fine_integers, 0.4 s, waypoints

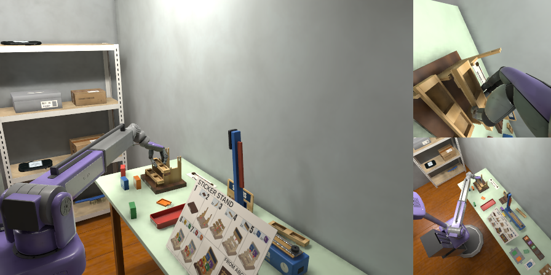R 700 491 114, 0 -47 -88, 100 1 0, 30, tips 16 22 122, 20 68 123, 4 67 124, -13 60 119, -28 62 108. Base. Camera -24 -949 797, 55 77 -31, 82 -58 1
70020,49140,11364,19392,19556,-4875,3036,1562,2220,12197,2021,6801,12302,368,6710,12360,-1273,6006,11927,-2785,6233,10760,0,0,0

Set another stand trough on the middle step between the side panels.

70292,49223,11020,19438,19590,-4863,1578,1792,4721,11344,1999,5249,11921,415,5728,12043,-1274,6000,11928,-2768,6319,10755,4,4,-2
